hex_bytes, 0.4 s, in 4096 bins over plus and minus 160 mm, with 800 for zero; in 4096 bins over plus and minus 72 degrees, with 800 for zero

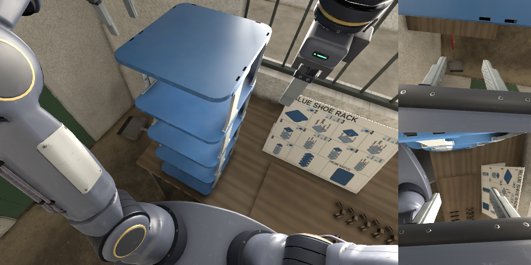R 175 240 269, 1 99 16, 50 -15 86, 83. L -181 237 470, 11 99 10, -50 15 -85, 60. Base. Camera 834, 0 84 54, 100 0 0

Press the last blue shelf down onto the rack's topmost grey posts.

5045497687FD80480000D6D3AC4791803803801007800800800
